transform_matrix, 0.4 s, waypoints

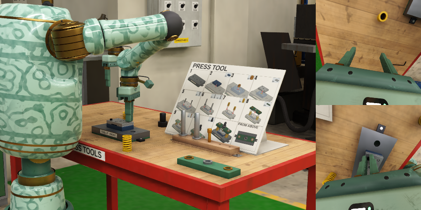R 349 -7 70, -2 -1 -100, -70 -71 2, 9. L 431 303 159, -1 0 -100, -97 -26 0, 72. Base. Camera -397 -1616 439, 47 87 -18, 88 -47 0
right matrix: 0.711 -0.703 -0.019 0.349 -0.703 -0.711 -0.008 -0.007 -0.008 0.019 -1.000 0.070; gripper: 0.009
left matrix: 0.259 -0.966 -0.005 0.431 -0.966 -0.259 0.001 0.303 -0.002 0.005 -1.000 0.159; gripper: 0.072
base: 0.000 0.000 0.000

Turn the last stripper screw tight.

right matrix: 0.722 -0.692 -0.020 0.349 -0.692 -0.722 -0.009 -0.007 -0.008 0.020 -1.000 0.071; gripper: 0.020
